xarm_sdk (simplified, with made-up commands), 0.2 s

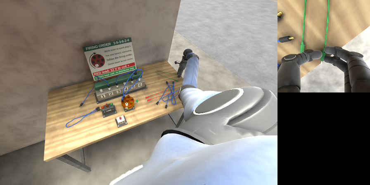R 616 -988 21, 4 3 -100, 50 -87 0, 4, tips 0 -16 158, 15 10 160, -15 11 160. Base. Head -38 50. Camera 116 -59 899, 50 -40 -77, -62 -78 0
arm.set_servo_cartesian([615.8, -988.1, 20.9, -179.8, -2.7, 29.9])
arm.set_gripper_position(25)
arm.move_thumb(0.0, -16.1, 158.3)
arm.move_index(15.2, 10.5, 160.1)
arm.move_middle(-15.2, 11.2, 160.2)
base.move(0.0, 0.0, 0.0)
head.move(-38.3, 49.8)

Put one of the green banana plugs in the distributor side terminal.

arm.set_servo_cartesian([615.7, -987.5, 28.6, -179.7, -2.7, 30.0])
arm.set_gripper_position(0)
arm.move_thumb(0.0, -13.4, 157.0)
arm.move_index(15.2, 8.2, 159.1)
arm.move_middle(-15.2, 8.0, 158.9)
base.move(-0.1, 0.0, 0.0)
